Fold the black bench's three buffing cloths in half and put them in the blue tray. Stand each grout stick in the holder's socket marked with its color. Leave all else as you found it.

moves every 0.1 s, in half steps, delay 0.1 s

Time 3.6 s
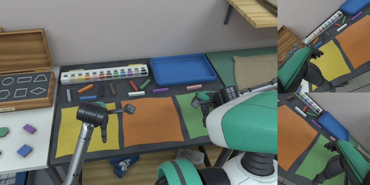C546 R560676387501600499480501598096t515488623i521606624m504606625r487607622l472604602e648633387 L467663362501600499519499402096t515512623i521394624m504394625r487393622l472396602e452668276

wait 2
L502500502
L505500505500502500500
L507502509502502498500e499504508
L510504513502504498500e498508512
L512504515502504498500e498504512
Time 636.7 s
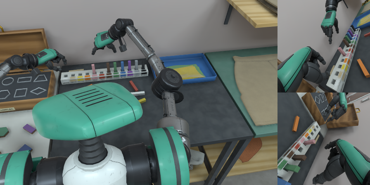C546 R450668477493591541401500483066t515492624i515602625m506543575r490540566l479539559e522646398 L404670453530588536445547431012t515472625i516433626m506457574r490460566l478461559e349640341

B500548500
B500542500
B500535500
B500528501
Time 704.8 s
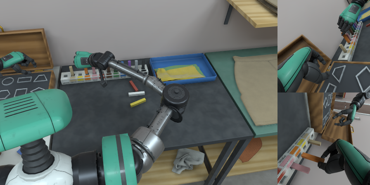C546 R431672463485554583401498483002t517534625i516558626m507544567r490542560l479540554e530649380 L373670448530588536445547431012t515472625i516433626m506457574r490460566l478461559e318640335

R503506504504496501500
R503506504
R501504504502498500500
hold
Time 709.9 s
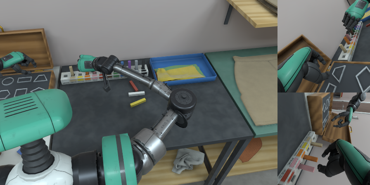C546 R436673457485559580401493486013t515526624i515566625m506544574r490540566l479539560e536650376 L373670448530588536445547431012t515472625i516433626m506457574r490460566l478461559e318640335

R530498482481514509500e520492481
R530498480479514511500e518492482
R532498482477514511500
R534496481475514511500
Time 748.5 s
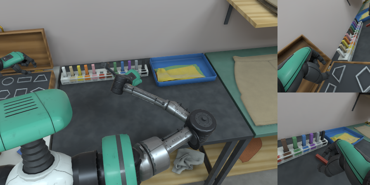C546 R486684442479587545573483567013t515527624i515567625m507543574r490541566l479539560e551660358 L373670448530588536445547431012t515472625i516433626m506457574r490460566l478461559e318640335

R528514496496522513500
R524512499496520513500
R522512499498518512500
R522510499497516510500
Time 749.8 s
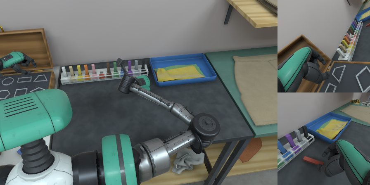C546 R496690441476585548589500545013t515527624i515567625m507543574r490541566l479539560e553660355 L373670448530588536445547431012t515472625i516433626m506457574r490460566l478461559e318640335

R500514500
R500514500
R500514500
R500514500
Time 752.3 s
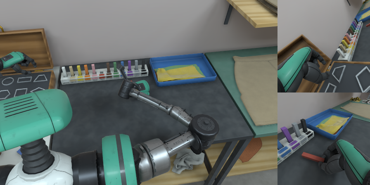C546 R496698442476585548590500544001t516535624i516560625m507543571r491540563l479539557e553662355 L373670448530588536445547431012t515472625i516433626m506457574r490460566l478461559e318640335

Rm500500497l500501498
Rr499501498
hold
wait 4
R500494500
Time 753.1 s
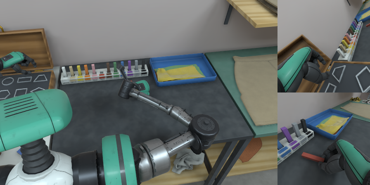C546 R496698442476585548590500544002t516535625i516560625m507544568r490541560l479540555e553662355 L373670448530588536445547431012t515472625i516433626m506457574r490460566l478461559e318640335

R500490500
R500486500
R500482500
R498476498
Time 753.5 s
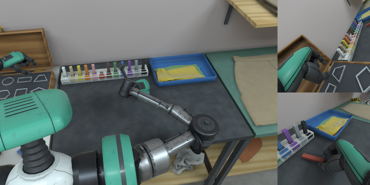C546 R496695442476585548590500544002t515535625i516560625m507544568r490541560l479540555e553661355 L373670448530588536445547431012t515472625i516433626m506457574r490460566l478461559e318640335

R496472499e497488506
R494468501
R492466501
R494470501
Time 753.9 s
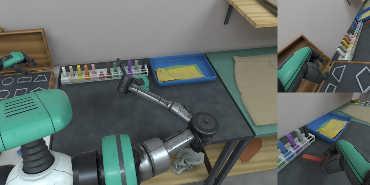C546 R495689442476585548590500544002t515535625i516560625m507544568r490541560l479540555e553659356 L373670448530588536445547431012t515472625i516433626m506457574r490460566l478461559e318640335

R496476501
R498486498
hold
hold
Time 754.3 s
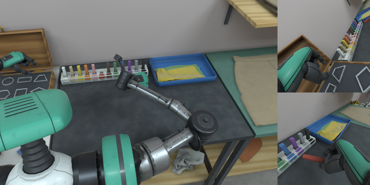C546 R494685442476585548590500544002t515535625i516560625m507544568r490541560l479540555e552659358 L373670448530588536445547431012t515472625i516433626m506457574r490460566l478461559e318640335

Rt502505499i500496499
hold
R496496501499494496500
R492494501501488492500
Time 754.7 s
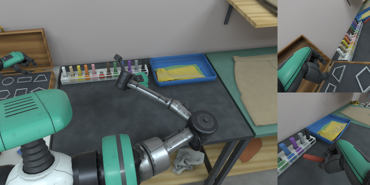C546 R494685442476585547589500545002t516535625i516561625m507544568r490541560l479540555e552659358 L373670448530588536445547431012t515472625i516433626m506457574r490460566l478461559e318640335

R490492503503486490500
R490492503502484488500
R488492502502482488500
R488490502502480488500
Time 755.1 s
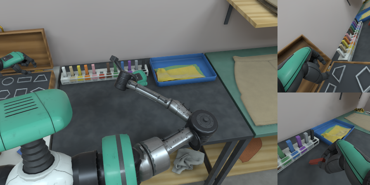C546 R492684442478586546583492555002t517535625i515561625m507543568r490541560l479540555e552659358 L373670448530588536445547431012t515472625i516433626m506457574r490460566l478461559e318640335

R488488502502480486500
R488488502502478486500
R486490502502476486500t499505499
R486488502502476486500
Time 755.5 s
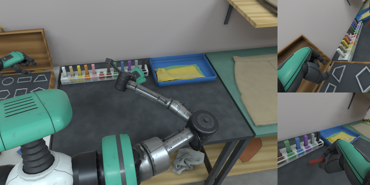C546 R489682443480588544572483567002t517535625i515561625m507543568r490541560l479540555e552658357 L373670448530588536445547431012t515472625i516433626m506457574r490460566l478461559e318640335

R486488502504476483500
R484488502504474481500
R484488502502474484500
R484488502502474484500
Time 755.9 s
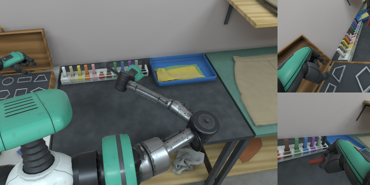C546 R486679443483589542555473579001t516535625i515561625m507543568r490541560l479540555e552658357 L373670448530588536445547431012t515472625i516433626m506457574r490460566l478461559e318640335

R484488502504474481500
R482486502504472481500
R482486502504472481500
R484488504504472483500
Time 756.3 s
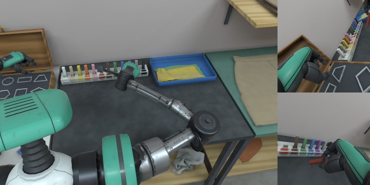C546 R483677444487591540533466588001t516535625i515561625m507543568r490541560l479540555e553658356 L373670448530588536445547431012t515472625i516433626m506457574r490460566l478461559e318640335

R484488504504472483500
R482488502504474481500
R482488502504474481500e500490500
R482490502502472484500
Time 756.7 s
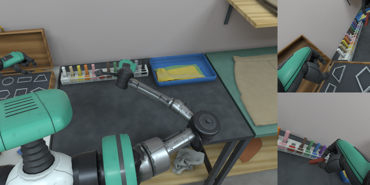C546 R478674445492591541506460591001t516535625i515561625m507543568r490541560l479540555e553656356 L373670448530588536445547431012t515472625i516433626m506457574r490460566l478461559e318640335

R484490502502474484500
R484492502504474483500
R484490504504474483500
R486490504504476483500
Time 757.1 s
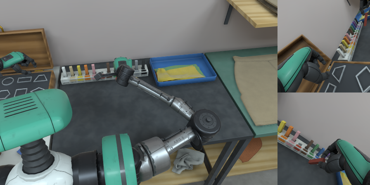C546 R476672446495591541485459590001t516535625i515561625m507543568r490541560l479540555e553656356 L373670448530588536445547431012t515472625i516433626m506457574r490460566l478461559e318640335

R484492502506476483500
R484496502508476485500
R484498504508476485500
R484498504508476485500
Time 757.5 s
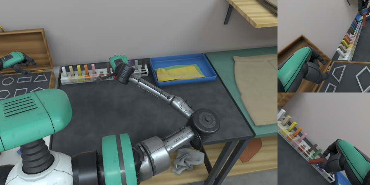C546 R472671447499589545464458583001t516535625i515561625m507543568r490541560l479540555e552656357 L373670448530588536445547431012t515472625i516433626m506457574r490460566l478461559e318640335

R482498504510474485500
R484498504510474485500
R484498504510474485500
R482496502510474485500
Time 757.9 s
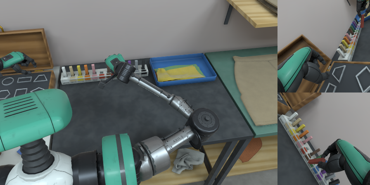C546 R468671448500586552441458569001t516535625i515561625m507543568r490541560l479540555e552656358 L373670448530588536445547431012t515472625i516433626m506457574r490460566l478461559e318640335

R482496502510474483500
R482498504510474483500
R482498504510474485500
R484498504510474485500
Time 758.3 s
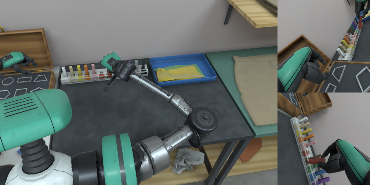C546 R465670449500582557426462555001t516535625i515561625m507543568r490541560l479540555e551656359 L373670448530588536445547431012t515472625i516433626m506457574r490460566l478461559e318640335

R485498506510474485500
R484498504510474485500
R484496504510476483500
R485496506508476485500e492492513
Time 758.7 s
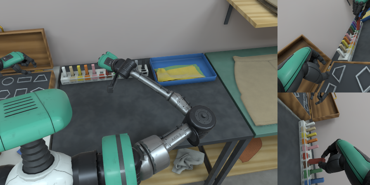C546 R461670450498578563412468536001t516535625i515561625m507543568r490541560l479540555e550656361 L373670448530588536445547431012t515472625i516433626m506457574r490460566l478461559e318640335

R485498508508476485500e492492513
R485498506508476485500
R487496506508478485500
R489498506508478487500
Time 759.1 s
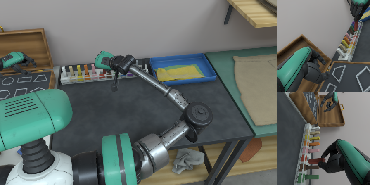C546 R457669452495573568403479515001t516535625i515561625m507543568r490541560l479540555e547655364 L373670448530588536445547431012t515472625i516433626m506457574r490460566l478461559e318640335

R487498508508478487500
R487500510508480487500
R489498508506482487500
R491498507507484489500
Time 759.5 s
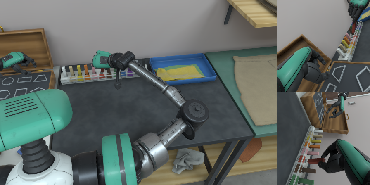C546 R454669454491570570401487501001t516535625i515561625m507543568r490541560l479540555e545655367 L373670448530588536445547431012t515472625i516433626m506457574r490460566l478461559e318640335

R491498509507484489500
R491500509505486491500
R492500515503490494500
R494502519503494496500
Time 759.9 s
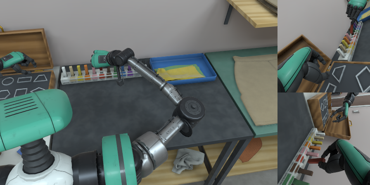C546 R452669456488568572401494489001t516535625i515561625m507543568r490541560l479540555e542655370 L373670448530588536445547431012t515472625i516433626m506457574r490460566l478461559e318640335

R497502521
R497502523502498498500
R497502525502498498500
R495502525502498498500
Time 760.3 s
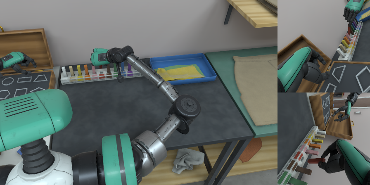C546 R451670461487567573401497486001t516535625i515561625m507543568r490541560l479540555e539656373 L373670448530588536445547431012t515472625i516433626m506457574r490460566l478461559e318640335

R497502523
R497502521502498500500
R498502518502498500500e489496509
R498502514
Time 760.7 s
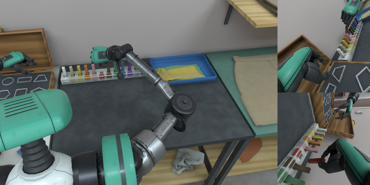C546 R450671466487567573401497484001t516535625i515561625m507543568r490541560l479540555e536656376 L373670448530588536445547431012t515472625i516433626m506457574r490460566l478461559e318640335

R499498508500498500500
hold
R500500498
R500500498
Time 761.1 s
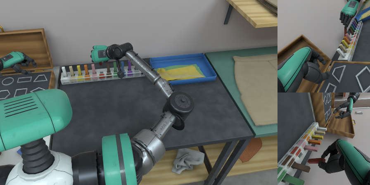C546 R450671468486567573401498483001t516535625i515561625m507543568r490541560l479540555e534656377 L373670448530588536445547431012t515472625i516433626m506457574r490460566l478461559e318640335

R500500500500500498500
R500498500496500499500
R500496500490500497500
R500496502483502496500
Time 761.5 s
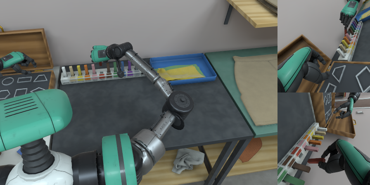C546 R450671468487570570401498483001t516535625i515561625m507543568r490541560l479540555e533655378 L373670448530588536445547431012t515472625i516433626m506457574r490460566l478461559e318640335

R498496502481502496500
R498496502479500497500
R500496502477500497500
R500498502479502495500
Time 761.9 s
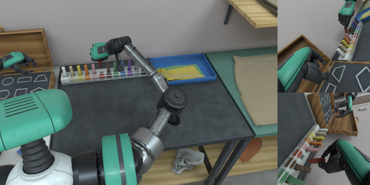C546 R450671468489579560401499484001t516535625i515561625m507543568r490541560l479540555e529654381 L373670448530588536445547431012t515472625i516433626m506457574r490460566l478461559e318640335

R498496502481502494500
R498498502481500496500
R501500504481500496500
R501500504483502496500
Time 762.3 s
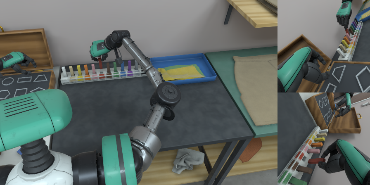C546 R450671468492588548401499484001t516535625i515561625m507543568r490541560l479540555e523651385 L373670448530588536445547431012t515472625i516433626m506457574r490460566l478461559e318640335

R500500502483502496500
R500500502483500496500
R498500502485500496500
R498500502488500498500
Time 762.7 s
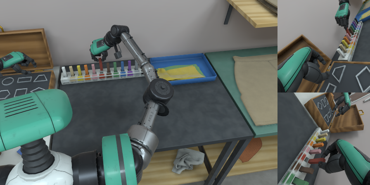C546 R450672468495593536401500485001t516535625i515561625m507543568r490541560l479540555e516649387 L373670448530588536445547431012t515472625i516433626m506457574r490460566l478461559e318640335

R500500500490500497500
R500498500494502499500
R500498498
R502498498500500500500
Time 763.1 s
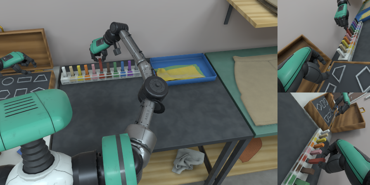C546 R449672468496595530401501485001t516535625i515561625m507543568r490541560l479540555e512648389 L373670448530588536445547431012t515472625i516433626m506457574r490460566l478461559e318640335

hold
R500500500
hold
R500500500498500500500
R500500500496498501500
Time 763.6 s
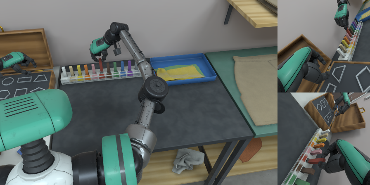C546 R450672468496595530401501485001t516535625i515561625m507543568r490541560l479540555e512648389 L373670448530588536445547431012t515472625i516433626m506457574r490460566l478461559e318640335

R500500500496498501500
R500500498496500501500
R498500498496500501500
hold
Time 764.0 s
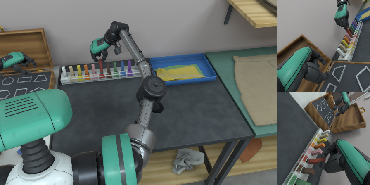C546 R449673468496596526401500484001t516535625i515561625m507543568r490541560l479540555e509648390 L373670448530588536445547431012t515472625i516433626m506457574r490460566l478461559e318640335

hold
hold
R502500498
R501502496
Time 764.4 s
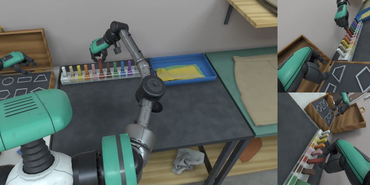C546 R449673468495596526401500484001t516535625i515561625m507543568r490541560l479540555e509647390 L373670448530588536445547431012t515472625i516433626m506457574r490460566l478461559e318640335

R499504496
R500506498e504496499
R500506500
R500506500
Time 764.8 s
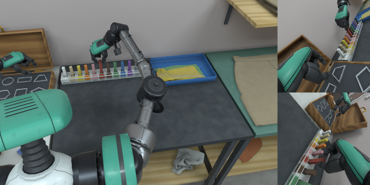C546 R449674467496597526401500484001t516535625i515561625m507543568r490541560l479540555e510648389 L373670448530588536445547431012t515472625i516433626m506457574r490460566l478461559e318640335

R500508498
R500506500
R500506500
R500506498
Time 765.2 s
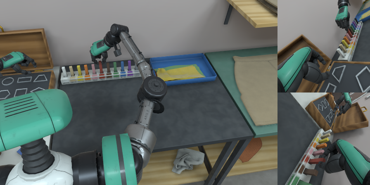C546 R449676467495596526401500484001t516535625i515561625m507543568r490541560l479540555e511648389 L373670448530588536445547431012t515472625i516433626m506457574r490460566l478461559e318640335

R502506498
R502504500
R500502500
hold
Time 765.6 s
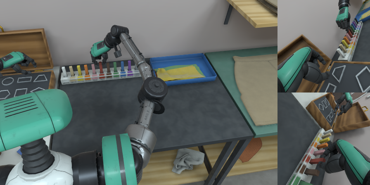C546 R449677467495596526401500484001t516535625i515561625m507543568r490541560l479540555e511649389 L373670448530588536445547431012t515472625i516433626m506457574r490460566l478461559e318640335

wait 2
Rt500502499i500498499
Rt501500500i500499500
Rt500499500i500501500
Rt500498500i500502500
Rt500498500i500503500
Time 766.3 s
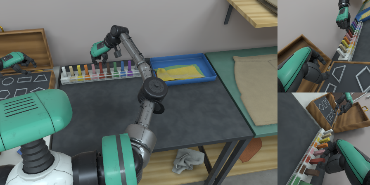C546 R449677467495596526401500484003t516534625i515561625m507543568r490541560l479540555e511649389 L373670448530588536445547431012t515472625i516433626m506457574r490460566l478461559e318640335

Rt500497500i500503500
Rt500495500i500503500m500500502r500500502l500500502
Rt499496499i499501500l500499502
Rm500501503r500500502l500499503
